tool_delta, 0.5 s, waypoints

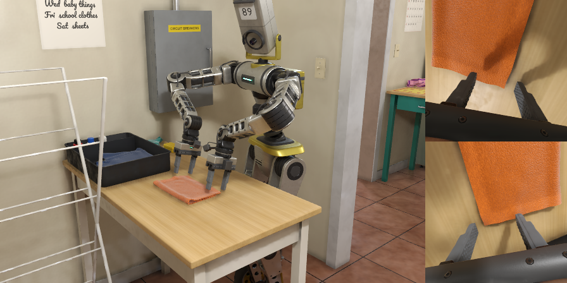R -132 598 1612, -22 96 -16, -76 -27 -58, 64. L 6 598 1433, -22 96 -17, 76 28 58, 64. Base. Camera 631, 0 28 96, 100 1 0

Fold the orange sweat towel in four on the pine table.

R500499500 L501501500500500500500
